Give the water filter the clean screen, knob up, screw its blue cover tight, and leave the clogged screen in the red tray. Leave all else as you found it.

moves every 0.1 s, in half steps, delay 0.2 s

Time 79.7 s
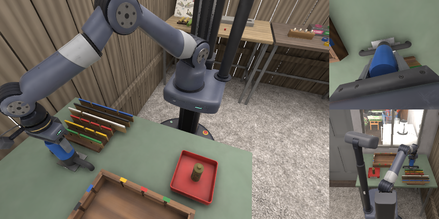C546 R412625324500600500413500549055e473530369

hold
hold
R501504502498500501512
hold
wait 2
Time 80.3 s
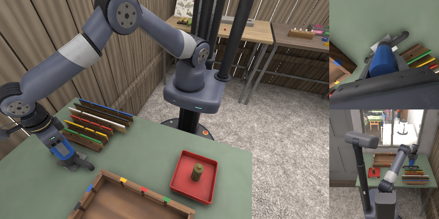C546 R412625324500600500425500566055e473530369

hold
hold
hold
hold
R500502500500492500500
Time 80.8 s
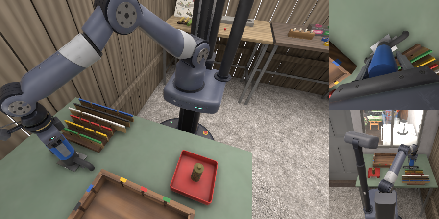C546 R412625324500600500425500566067e473530369

R500500500500452500500
R502500499500408500500
R502500499500390500500
R500502500501388502500
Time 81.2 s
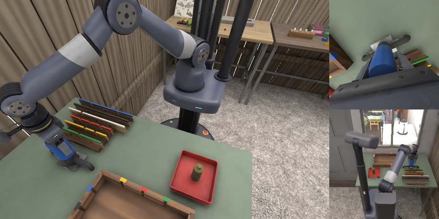C546 R412625324500600500406500535067e473530369

R501502502499386503500
R501500502500384500500
R501500502500386500500
R500502500500388500500
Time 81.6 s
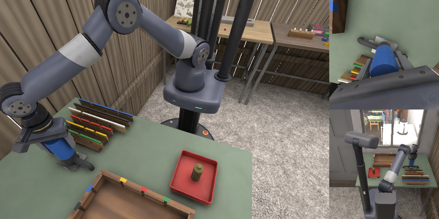C546 R412625324500600500413500451067e473530369

R500502500500386500500
R500502500500394500500
R503500501500434500500
hold
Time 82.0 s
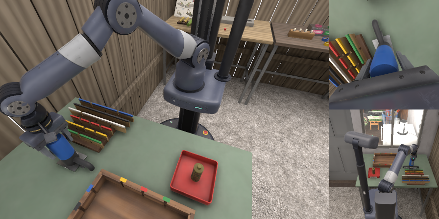C546 R412625324500600500478500403067e473530369

R500502500
R500502500500500500500
hold
R501500502500500500460
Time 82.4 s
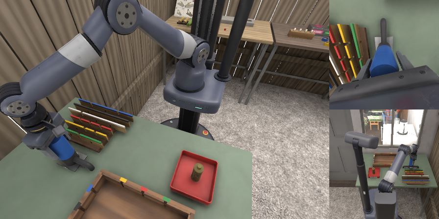C546 R412625324500600500488500401067e473530369

R500502500500500500460
R500502500500500500460
R501502502500500500460
R501502502498508501490
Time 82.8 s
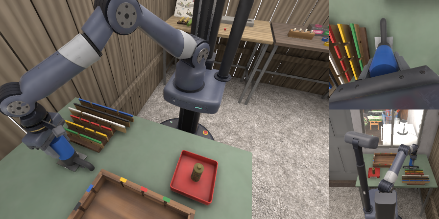C546 R412625324500600500488500401055e473530369

R501502502500548500490
R501504502500590500490
R501504502500610500500
R501504502500612500500
